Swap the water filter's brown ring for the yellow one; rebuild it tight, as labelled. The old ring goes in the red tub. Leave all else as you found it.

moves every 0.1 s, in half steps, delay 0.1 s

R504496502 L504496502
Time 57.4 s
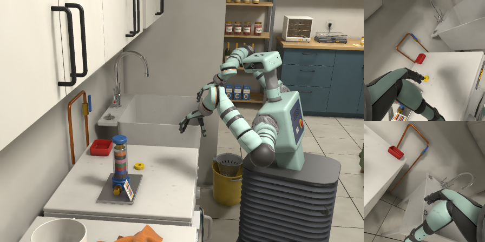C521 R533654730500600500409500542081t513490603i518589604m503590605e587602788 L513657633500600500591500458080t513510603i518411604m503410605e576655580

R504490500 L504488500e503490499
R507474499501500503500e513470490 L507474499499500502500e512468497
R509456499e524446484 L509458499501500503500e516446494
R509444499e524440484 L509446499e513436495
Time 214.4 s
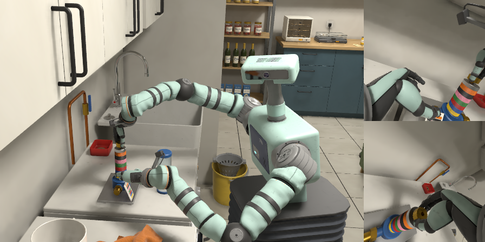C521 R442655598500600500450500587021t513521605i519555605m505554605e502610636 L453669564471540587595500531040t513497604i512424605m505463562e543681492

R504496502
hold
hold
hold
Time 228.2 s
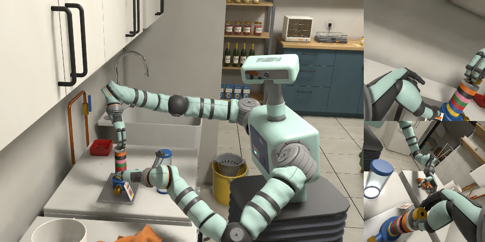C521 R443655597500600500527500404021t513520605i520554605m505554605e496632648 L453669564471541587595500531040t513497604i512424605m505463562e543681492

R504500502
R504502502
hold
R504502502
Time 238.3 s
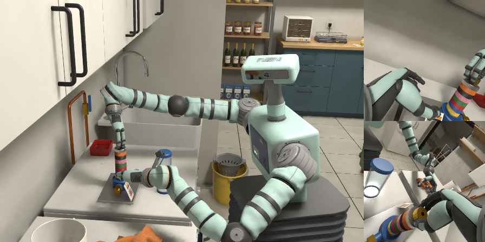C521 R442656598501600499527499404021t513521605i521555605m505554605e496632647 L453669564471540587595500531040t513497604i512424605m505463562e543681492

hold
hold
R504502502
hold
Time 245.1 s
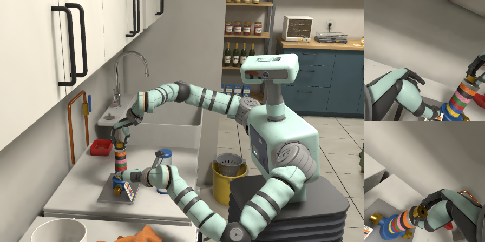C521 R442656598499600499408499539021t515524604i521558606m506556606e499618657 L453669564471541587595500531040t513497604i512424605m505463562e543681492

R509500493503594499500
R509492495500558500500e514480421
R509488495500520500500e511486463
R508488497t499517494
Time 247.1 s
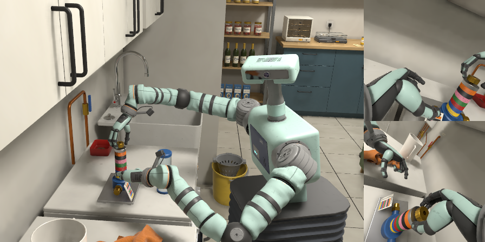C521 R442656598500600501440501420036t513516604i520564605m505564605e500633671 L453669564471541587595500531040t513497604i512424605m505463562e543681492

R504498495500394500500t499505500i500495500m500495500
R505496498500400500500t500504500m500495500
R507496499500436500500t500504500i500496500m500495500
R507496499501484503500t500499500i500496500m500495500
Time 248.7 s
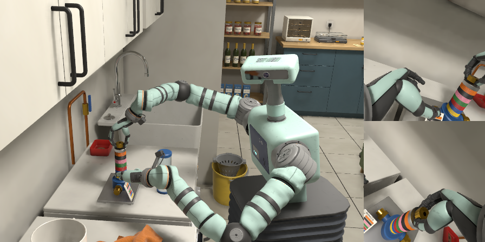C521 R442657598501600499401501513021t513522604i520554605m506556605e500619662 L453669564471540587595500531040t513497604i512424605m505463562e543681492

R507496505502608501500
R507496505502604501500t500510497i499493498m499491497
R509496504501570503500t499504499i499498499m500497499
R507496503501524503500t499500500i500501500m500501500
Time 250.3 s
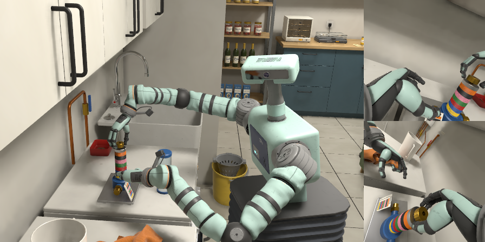C521 R442656598500600501438501421035t513516605i520564605m506563606e500632671 L453669564471541587595500531040t513497604i512424605m505463562e543681492

R505500498500392500500t500506500i500495500m499494500
R505498498500398500500
R505498498500434500500t500501500i500495500m500494500
R507498499502480501500i500495500m500494499
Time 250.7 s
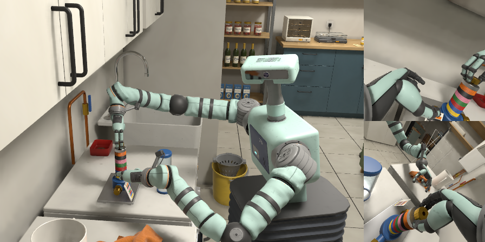C521 R442656598500600500514500401027t513519605i520560605m505559606e497633654 L453669564471541587595500531040t513497604i512424605m505463562e543681492

R506496502504534502500i500495500m500494499
R503496503502580501500i500495500m500499500
R503496503499604502500i500495500
R503496503499608502500t501506499i500499500m500498499
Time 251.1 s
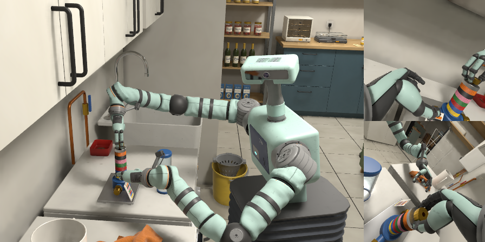C521 R442656597501600501485501401025t512517605i520554606m505555606e498635665 L453669564471540587595500531040t513497604i512424605m505463562e543681492

R501496503500608500500t501512498i499497499m500494498
R501498503500610500500t502517495i498494497m500490496
R501496503499610502500t502517496i498492497m500489496
R501496503499608502500t501515496
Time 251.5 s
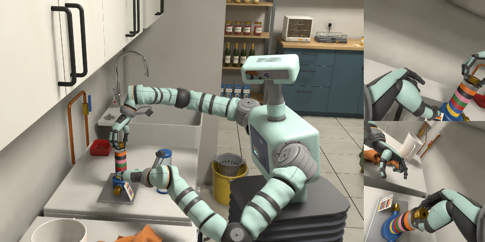C521 R442657597501600501418502443021t513522604i520554605m505556606e501627671 L453669563471540587595500531040t513497604i512424605m505463562e543681492

R503496503499608502500
R504496506501608503500
R505496504502608501500
R507496505502610501500
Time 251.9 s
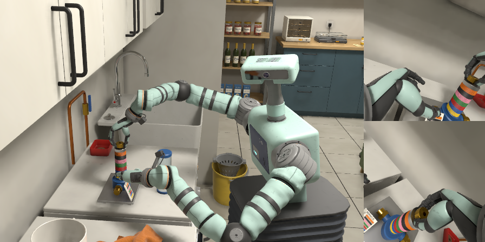C521 R442657598501600500401501511021t513522604i520554605m506556606e500619662 L453669563471540587595500531040t513497604i512424605m505463562e543681492

R507498505502610501500
R508498506502606501500
R509496504501572503500
R507494503501528503500
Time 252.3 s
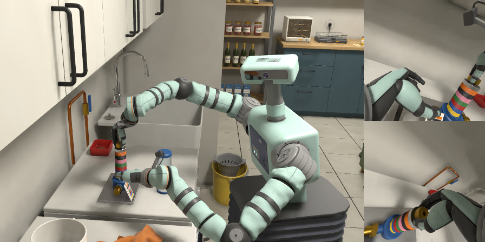C521 R441657598501600499440501580021t515522604i520555605m506556606e501611640 L453669563471540587595500531040t513497604i512424605m505463562e543681492

Rt498514496
hold
R507496503
R506496502
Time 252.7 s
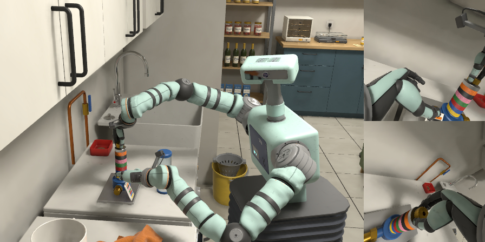C521 R442656598500600500450501587021t515522604i520555605m506556606e502610636 L453669564471540587595500531040t513497604i512424605m505463562e543681492

hold
R506496502t497514496m499489496
hold
Rt497513496
R506496502500502500500t499506498i500496499m500495498
R507496503500504500500t501500500i500501500m501500500
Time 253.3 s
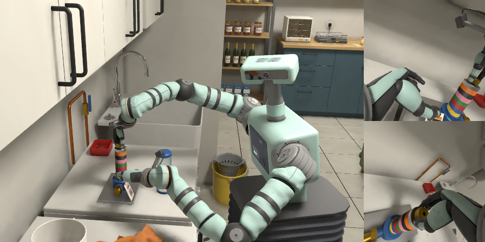C521 R441657598501600500451501587021t514522604i520555605m505556606e502611635 L453669564471540587595500531040t513497604i512424605m505463562e543681492

R507496503500476500500t500499500m500501500
R506496502500428500500t500499500i499502500m500502500
R503498503499400502500t499498500i499501500m500502500
R501496503499392502500t500497500i500502500m500503500
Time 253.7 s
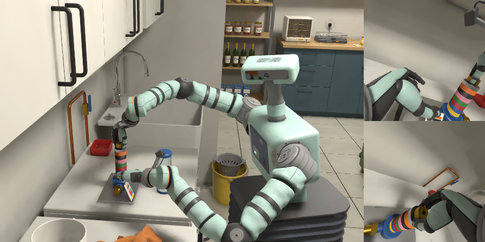C521 R442656598501600500424501565026t515520604i520558606m506559606e501611644 L453669563471540587595500531040t513497604i512424605m505463562e543681492

R499496502500392500500t499494500i500506499m500506499
R500496500500392500500t499496500i500506499
R500496500500390500500i500503500m500502500
R502498501498390499500t499500500
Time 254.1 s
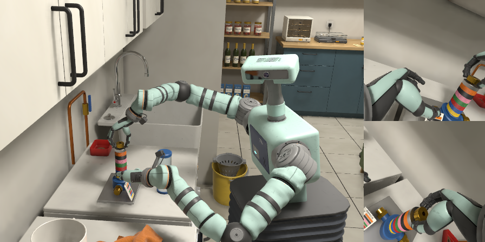C521 R442656598500600501403501478036t514515604i520564605m506564605e500624668 L453669564471540587595500531040t513497604i512424605m505463562e543681492

R502498501498392499500t499500500
R502498501500392500500
R503500499500392500500
R503500499500392500500i500499500m500499500
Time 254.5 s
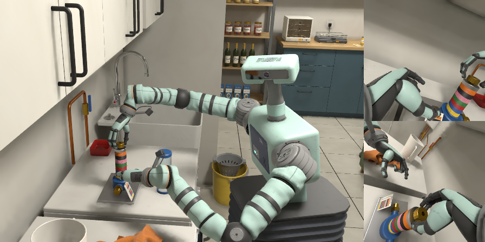C521 R442656598500600501441501419036t513515604i520564606m506564606e500631671 L453669564471541587595500531040t513497604i512424605m505463562e543681492

R503498497500392500500t500505500i500494500m500494500
R503498497500392500500
R505498498500420500500i500494500m500494500
R507498499502466501500t500501500i500494500m500494500
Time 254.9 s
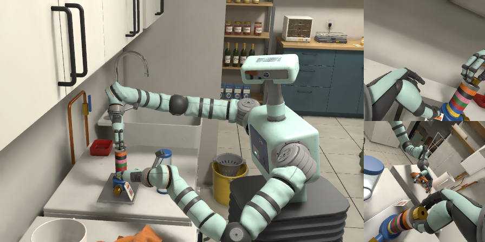C521 R441656597500600499517499401027t513519604i520558606m506558606e497634656 L453669564471541587595500531040t513497604i512424605m505463562e543681492

R506496500502518501500t500499500i500494500m500494500
R504496502502568501500i500494500m500494500
R502496505502598501500t500502500i500497500m500498500
R502496505499608502500t501509499i499497499m499497498
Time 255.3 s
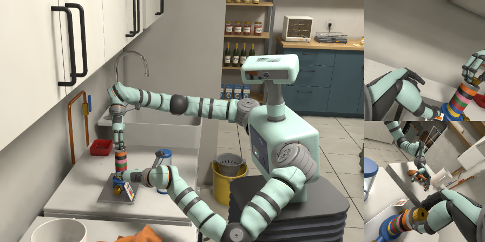C521 R442656597501600501481501402025t512516605i521553606m506554607e498635663 L453669564471540587595500531040t513497604i512424605m505463562e543681492

R503496503499610502500t502515497i498494498m499493497
R501498503500608500500t502518495i498492497m499490495
R501496503499608502500t502516496i498491497
R501496503499608502500
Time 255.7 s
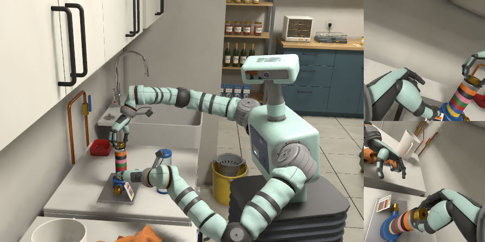C521 R442657597501600501421501438021t513520604i520553606m505554606e500630671 L453669564471540587595500531040t513497604i512424605m505463562e543681492

R503496503499608502500
R503496503500608500500
R504496502500608500500t501515496i499491497m500489496
R506496502502610501500
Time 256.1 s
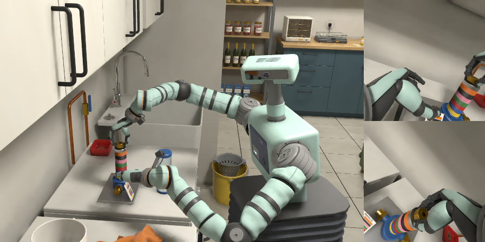C521 R441657598501600499403502525021t513520604i520553606m505554606e500617659 L453669564471540587595500531040t513497604i512424605m505463562e543681492

R506496502504610502500
R507498503504608502500m499490496
R508496501502584501500t501508499i499496499m499495499
R506496500500544500500t500501500i499500500m499500500
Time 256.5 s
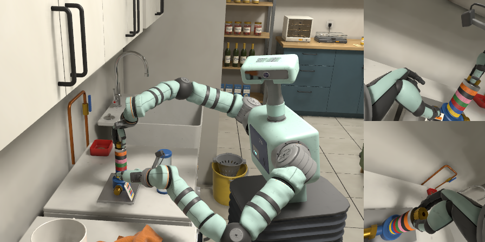C521 R441656598501600500447501585022t513520604i521553606m506555606e502611637 L453669563471540587595500531040t513497604i512424605m505463562e543681492

R506496502500490500500t500499500i500501500m500501500
R506498502500434500500t500498500i500501500m500501500
R504498502499402502500t500497500i500501500m500501500
R502496501499392502500t500497500i500501500m501502500
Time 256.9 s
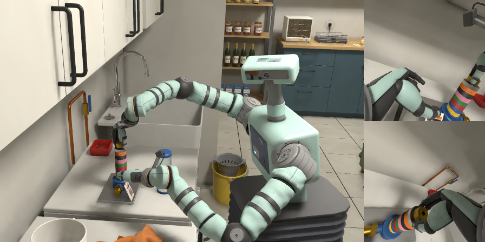C521 R442656598501600500419500559027t513518604i521557606m506557606e500612649 L453669564471540587595500531040t513497604i512424605m505463562e543681492

R501496498500390500500t500495500i499508499m500508499
R501496498500390500500t500497500m500508499
R503496499500392500500t500499500m499505499
R502496501498392499500t500501500i500501500m500501500
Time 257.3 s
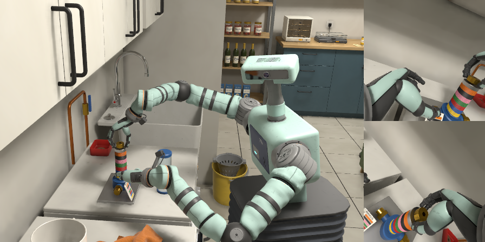C521 R442656598500600501401501490037t513514605i520564605m506564605e500620664 L453669564471540587595500531040t513497604i512424605m505463562e543681492

R501498503498392499500i500499500m500499500
R501498503498392499500
R502500501500392500500m500499500
R503500499500390500500
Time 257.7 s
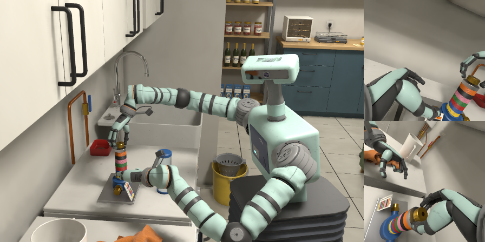C521 R442656598500600501440501420036t513515604i520564605m506564605e500631671 L453669564471541587595500531040t513497604i512424605m505463562e543681492

R503498497500392500500t500505500i500495500m500495500
R503498497500394500500
R505498498500416500500t500505500i500495500m500495500
R507498499500460500500t500499500i500495500m500495500
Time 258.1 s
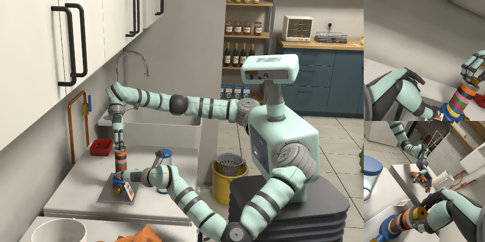C521 R441656597501600500515500401028t513518605i520559605m506560605e497634656 L453669564471541587595500531040t513497604i512424605m505463562e543681492

R506496500502512501500t500499500i500495500m500495500
R503496503504564502500i500495500m500495500
R502496505501598503500i500495500m500495500
R503496503499608502500i500499500m500497500
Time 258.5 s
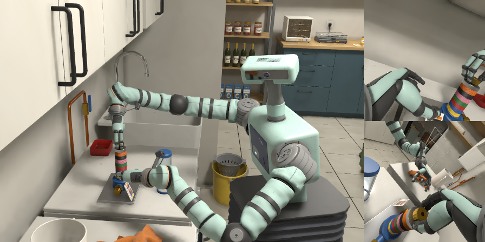C521 R442656597500600501493501400025t512517605i520555606m506554606e497634658 L453669564471540587595500531040t513497604i512424605m505463562e543681492

R501496503499608502500t501508499i499497499m500497499
R501498503500608500500t501513497i499494498m499494497
R501498503500608500500t501518496i498492497m499491496
R503496503499608502500t501516496
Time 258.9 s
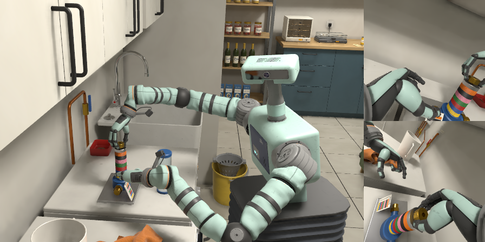C521 R442657597501600501422502437022t512520604i520553605m506555606e500630671 L453669564471540587595500531040t513497604i512424605m505463562e543681492

R503496503499608502500t501516496i499491497m500489496
R503496503499608502500
R503496503502608501500e497450419
R506496502502608501500m499489496
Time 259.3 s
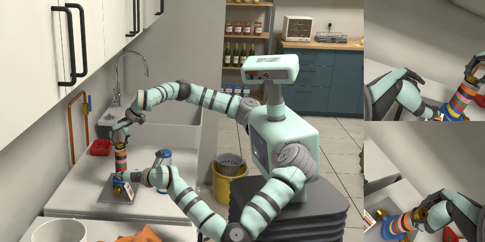C521 R441657598501600499403501523021t512521604i521553605m506555606e500616659 L453669564471540587595500531040t513497604i512424605m505463562e543681492

R506496502502610501500
R506498502502610501500
R507496503501588503500
R506494500501544503500
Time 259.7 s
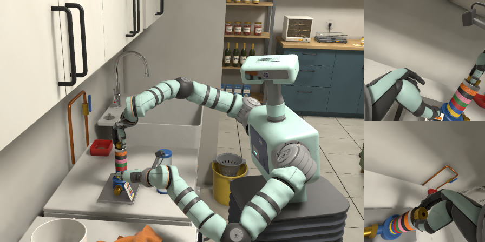C521 R441657598501600499441501581021t513521604i521553605m506555606e501611642 L453669564471540587595500531040t513497604i512424605m505463562e543681492

hold
hold
hold
R506496500
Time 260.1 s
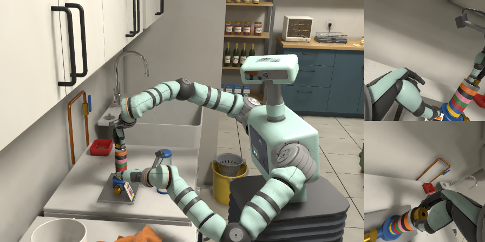C521 R441656598500600500450500587021t512521604i521553605m506555606e502610636 L453669564471541587595500531040t513497604i512424605m505463562e543681492

R504496500
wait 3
R506496500500502500500t501510498i498494499m499493498
R506496500500498500500t500502500i500499500m500498500
R506498500500458500500t500499500i500501500m500501500
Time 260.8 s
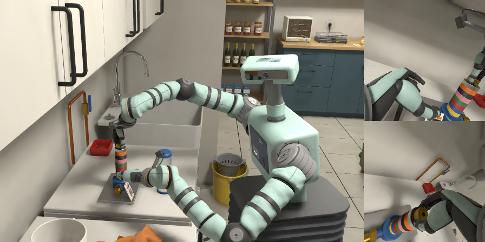C521 R441656598500600500451500587021t513520604i521553605m506555606e502610635 L453669564471541587595500531040t513497604i512424605m505463562e543681492

R506498500500414500500t500499500m500501500
R504498502500394500500t499498500i500501500m500502500
R500498500498390499500t499497500i500501499m500502500
R501496498498390499500t500494500i500506499m500508499
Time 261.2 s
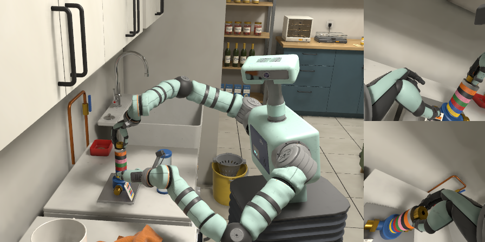C521 R442657598501600500409501541026t513519605i522558606m506557606e500615657 L453669564471541587595500531040t513497604i512424605m505463562e543681492

R502496496499390502500t500497500i499507499m500508499
R503496499499390502500i499505500
R501496503500390500500m500501500
R501496503500392500500m500499500
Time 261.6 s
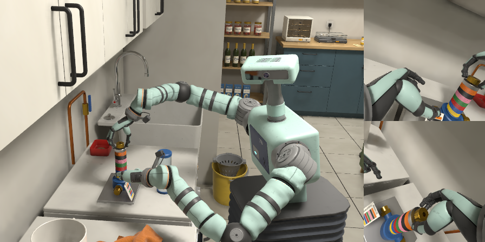C521 R442656597501600501408501460037t512515605i521564605m506565605e501626671 L453669564471540587595500531040t513497604i512424605m505463562e543681492

R502498501498392499500m500498500
R502498501498390499500
R502498501498390499500t500503500i499497500m500498500
R503498497500394500500t500505500i499495500m500495500
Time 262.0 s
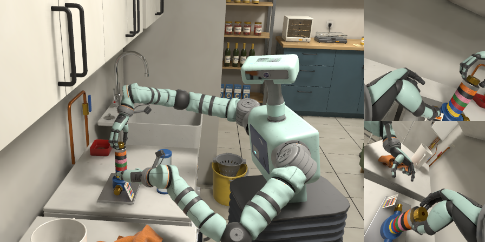C521 R442656598501600501458501409036t512515605i521564605m506564605e499633669 L453669564471541587595500531040t513497604i512424605m505463562e543681492

R505498498499400502500t500505500
R507498499499436502500t500505500i500495500m500495500
R507496499502484501500t500499500i500495500m500495500
R504494502504542502500i500495500m500495500
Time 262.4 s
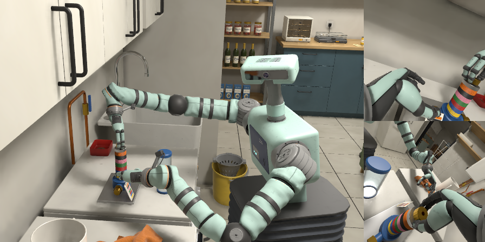C521 R442657597500600499525499403027t513518605i520558605m506558605e496632651 L453669564471540587595500531040t513497604i512424605m505463562e543681492

R503496503502586501500i500495500m500495500
R503496503499604502500i500497500m500495500
R503498503499608502500t501505499i500499499m500499499
R501498503499608502500t501511498i499496499m499495498
